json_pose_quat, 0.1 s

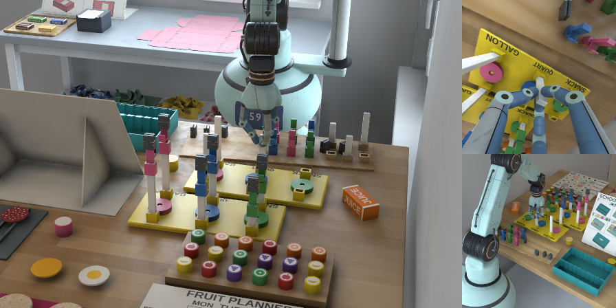R 481 80 106, 1 2 -100, 2 100 2, 6, tips 0 -9 145, 10 6 145, -10 6 145. Base. Camera 1990 338 862, -87 -19 -46, -22 98 1
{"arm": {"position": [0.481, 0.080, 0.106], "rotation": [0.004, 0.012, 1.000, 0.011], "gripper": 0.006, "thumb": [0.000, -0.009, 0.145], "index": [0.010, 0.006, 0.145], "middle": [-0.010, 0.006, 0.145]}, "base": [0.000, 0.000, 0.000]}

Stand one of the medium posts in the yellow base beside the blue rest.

{"arm": {"position": [0.481, 0.080, 0.101], "rotation": [0.003, 0.012, 1.000, 0.011], "gripper": 0.000, "thumb": [0.000, -0.005, 0.143], "index": [0.003, 0.003, 0.141], "middle": [-0.003, 0.004, 0.142]}}
